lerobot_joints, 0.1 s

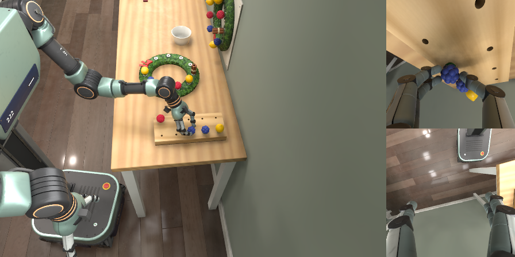R joints -14 144 126 -50 49 118, 397 -332 342, 0 0 -100, 0 100 0, 126, tips 0 -75 146, 12 74 147, -12 74 147. L joints 20 0 81 13 -71 -114, 638 190 66, 49 -21 -85, 40 92 0, 33, tips 0 26 145, 12 -25 147, -12 -24 147. Torso joints 798. Base. Camera 644 -484 1048, 0 57 -82, 99 9 6
{"right_j1.pos": -14.2, "right_j2.pos": 143.6, "right_j3.pos": 126.2, "right_j4.pos": -49.8, "right_j5.pos": 48.8, "right_j6.pos": 117.7, "right_grip.pos": 100, "right_thumb_x.pos": 0.0, "right_thumb_y.pos": -74.9, "right_thumb_z.pos": 145.6, "right_index_x.pos": 11.5, "right_index_y.pos": 73.6, "right_index_z.pos": 146.7, "right_middle_x.pos": -11.5, "right_middle_y.pos": 73.6, "right_middle_z.pos": 146.7, "left_j1.pos": 19.6, "left_j2.pos": 0.2, "left_j3.pos": 81.2, "left_j4.pos": 13.1, "left_j5.pos": -71.2, "left_j6.pos": -114.3, "left_grip.pos": 26, "left_thumb_x.pos": 0.0, "left_thumb_y.pos": 25.8, "left_thumb_z.pos": 145.5, "left_index_x.pos": 11.5, "left_index_y.pos": -24.7, "left_index_z.pos": 146.6, "left_middle_x.pos": -11.5, "left_middle_y.pos": -24.5, "left_middle_z.pos": 146.9, "t1.pos": 798.3, "forward.pos": 0.0, "left.pos": 0.0, "turn_left.pos": 0.0}

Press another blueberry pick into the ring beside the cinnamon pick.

{"right_j1.pos": -14.2, "right_j2.pos": 143.6, "right_j3.pos": 126.2, "right_j4.pos": -49.7, "right_j5.pos": 48.7, "right_j6.pos": 117.6, "right_grip.pos": 100, "right_thumb_x.pos": 0.0, "right_thumb_y.pos": -74.9, "right_thumb_z.pos": 145.6, "right_index_x.pos": 11.5, "right_index_y.pos": 73.6, "right_index_z.pos": 146.8, "right_middle_x.pos": -11.5, "right_middle_y.pos": 73.6, "right_middle_z.pos": 146.8, "left_j1.pos": 19.7, "left_j2.pos": 0.2, "left_j3.pos": 81.7, "left_j4.pos": 13.0, "left_j5.pos": -71.7, "left_j6.pos": -114.2, "left_grip.pos": 14, "left_thumb_x.pos": 0.0, "left_thumb_y.pos": 15.2, "left_thumb_z.pos": 142.0, "left_index_x.pos": 11.5, "left_index_y.pos": -17.2, "left_index_z.pos": 144.2, "left_middle_x.pos": -11.5, "left_middle_y.pos": -16.5, "left_middle_z.pos": 144.4, "t1.pos": 798.3, "forward.pos": -0.1, "left.pos": 0.0, "turn_left.pos": 0.0}
